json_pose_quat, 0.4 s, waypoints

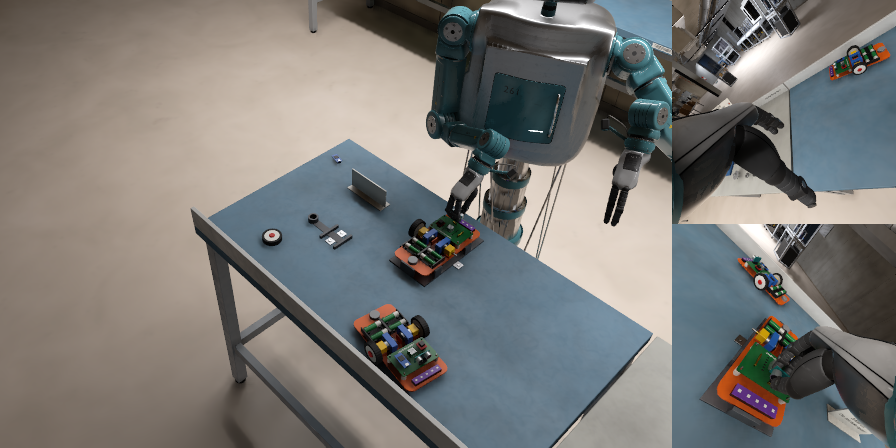R 390 -88 95, 4 -2 -100, 87 -49 5, 7, tips 14 36 124, 24 57 125, 5 57 125. L 467 280 327, 0 0 -100, -100 0 0, 96, tips 15 12 123, 21 -106 124, 4 -106 125. Base. Camera 1804 127 1389, -66 -28 -69, -39 92 0
{"right": {"position": [0.390, -0.088, 0.095], "rotation": [0.019, 0.864, 0.503, 0.013], "gripper": 0.007, "thumb": [0.014, 0.036, 0.124], "index": [0.024, 0.057, 0.125], "middle": [0.005, 0.057, 0.125]}, "left": {"position": [0.467, 0.280, 0.327], "rotation": [0.000, 0.707, -0.707, 0.000], "gripper": 0.096, "thumb": [0.015, 0.012, 0.123], "index": [0.021, -0.106, 0.124], "middle": [0.004, -0.106, 0.125]}, "base": [0.000, 0.000, 0.000]}

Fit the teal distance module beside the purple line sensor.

{"right": {"position": [0.391, -0.089, 0.090], "rotation": [0.010, 0.849, 0.528, 0.015], "gripper": 0.000, "thumb": [0.017, 0.061, 0.113], "index": [0.021, 0.044, 0.119], "middle": [0.005, 0.044, 0.119]}}
